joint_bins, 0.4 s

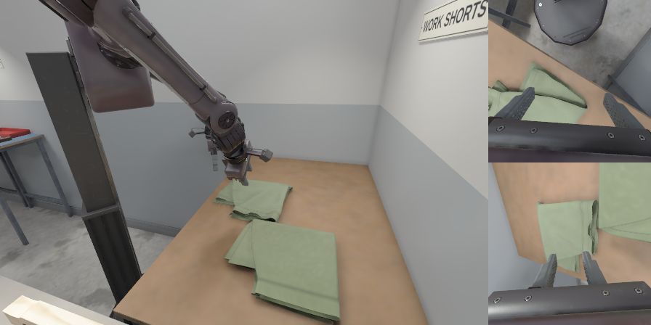R joints 57 112 -105 127 -15 5 -36, 314 -355 212, 45 37 -81, -62 -52 -59, 40. L joints 60 14 -93 92 -75 -25 140, 347 -34 127, -5 -10 -99, 40 91 -11, 110. Torso joints 928. Base. Camera -13 -900 538, 46 79 -40, 85 -52 -4

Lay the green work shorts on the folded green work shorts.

129 126 129 129 126 125 130 93 128 130 128 128 129 129 125 255 128 152 153 108
